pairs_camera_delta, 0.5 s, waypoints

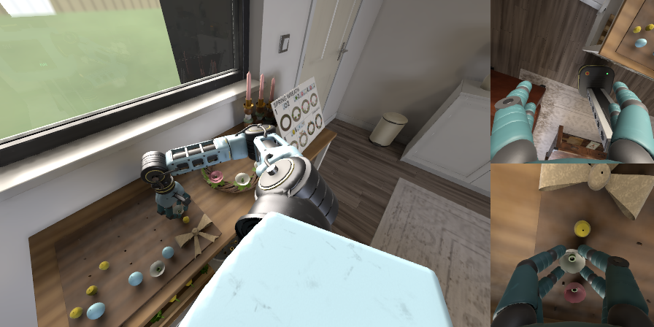R -243 166 609, 0 70 71, -49 62 -61, 16, tips 19 -16 131, 19 16 132, -19 19 131, -19 -20 131. L -390 386 37, 0 70 71, 39 -65 65, 112, tips 19 66 131, 19 -66 131, -19 -66 131, -19 66 131. Base. Head -67 45. Camera 581, 0 -70 -71

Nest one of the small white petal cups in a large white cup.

R: position x=+0 y=-1 z=+0 grip=-16 thumb thumb_x=+0 thumb_y=+7 thumb_z=-3 index index_x=+0 index_y=-10 index_z=-5 middle middle_x=+0 middle_y=-9 middle_z=-3 ring ring_x=+0 ring_y=+9 ring_z=-3 | L: position x=+0 y=+0 z=+0 rotation rx=+0.0 ry=-0.1 rz=+0.0 | base forward=+0 left=+0 turn_left=+0.0
